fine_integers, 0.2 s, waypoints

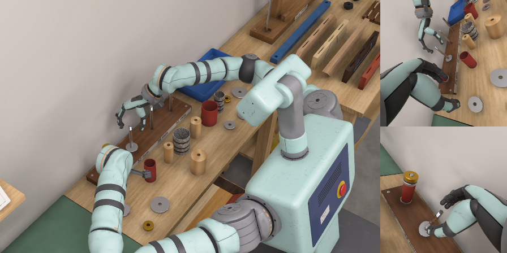R 616 14 126, -11 28 -95, 93 38 0, 50, tips 13 8 105, 18 70 105, 4 72 106. L 488 201 163, 0 0 -100, -64 77 0, 48, tips 13 -9 104, 18 -69 105, 3 -70 105. Base. Camera -168 884 1350, 38 -58 -72, -82 -57 3
61648,1419,12610,-16048,-23937,-2459,4991,1312,846,10463,1798,7016,10544,365,7177,10564,48812,20144,16337,10683,-29515,41,4836,1292,-878,10426,1783,-6946,10514,286,-7001,10522,0,0,0

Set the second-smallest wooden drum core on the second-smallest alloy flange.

60249,923,15623,-16479,-24114,-2117,4366,1312,1246,10463,1799,6755,10543,365,6977,10564,48834,20142,16310,10684,-29514,12,4876,1356,-861,10427,1789,-6967,10515,290,-7010,10518,-5,-1,0
